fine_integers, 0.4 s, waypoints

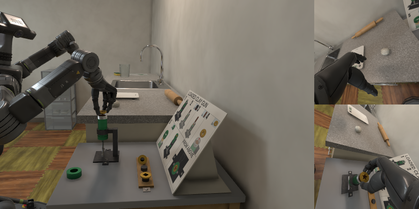R 399 -419 202, 0 0 -100, 80 60 0, 30, tips 15 22 124, 24 68 126, 6 67 125, -10 42 58, -22 41 53. L 437 -11 283, 0 0 -100, -100 0 0, 96, tips 15 12 123, 21 -106 124, 4 -106 125, -13 -107 122, -28 -104 102. Camera 157 -1300 437, 47 85 -23, 88 -48 3
39873,-41909,20153,-14134,-28054,32,3036,1488,2226,12438,2389,6781,12571,587,6743,12538,-1042,4203,5802,-2182,4147,5271,43653,-1148,28259,22214,-22210,-31,9600,1505,1198,12309,2109,-10568,12423,400,-10622,12529,-1253,-10688,12155,-2814,-10439,10221

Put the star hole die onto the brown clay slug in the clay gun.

39941,-41785,19147,-14001,-28106,26,1558,1688,3026,12338,2356,6315,12471,586,6418,12442,-1058,4214,5842,-2182,4147,5172,43663,-1142,28252,22214,-22209,-12,9600,1505,1198,12309,2109,-10568,12423,400,-10622,12529,-1253,-10688,12155,-2814,-10439,10221
